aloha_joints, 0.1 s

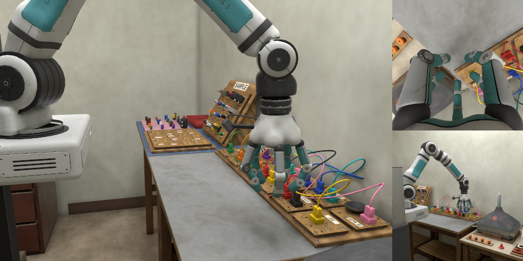R joints 20 25 109 3 43 -21, 546 -166 124, 5 2 -100, 100 -2 5, 57, tips 0 -36 147, 34 -12 147, 21 29 147, -21 29 147, -35 -12 147. Torso joints 622. Base. Camera 237 -723 373, 24 95 -22, 97 -25 0
[0.346, 0.441, 1.908, 0.050, 0.746, -0.365, 0.36, 0.000, -0.036, 0.147, 0.034, -0.012, 0.147, 0.021, 0.029, 0.147, -0.021, 0.029, 0.147, -0.035, -0.012, 0.147, 0.622, 0.000, 0.000, 0.000]

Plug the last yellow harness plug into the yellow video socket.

[0.374, 0.299, 2.049, 0.005, 0.789, -0.369, 0.36, 0.000, -0.037, 0.147, 0.034, -0.012, 0.147, 0.021, 0.030, 0.147, -0.021, 0.030, 0.147, -0.035, -0.011, 0.147, 0.622, 0.000, 0.000, 0.000]
